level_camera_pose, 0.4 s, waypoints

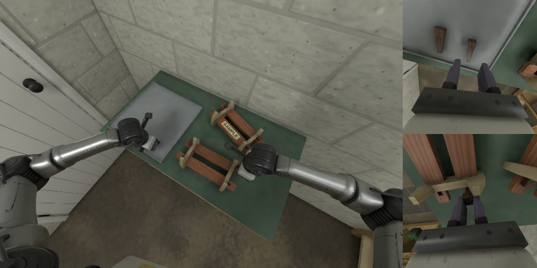R 163 605 137, -9 99 5, 50 0 86, 17. L -230 630 253, 5 99 13, 92 0 -38, 38. Base. Head 15 64. Camera 703, 0 90 44, 100 0 0
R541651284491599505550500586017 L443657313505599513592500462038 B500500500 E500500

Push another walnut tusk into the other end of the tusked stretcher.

R540658285491600505550500586000 L442657313 E499500
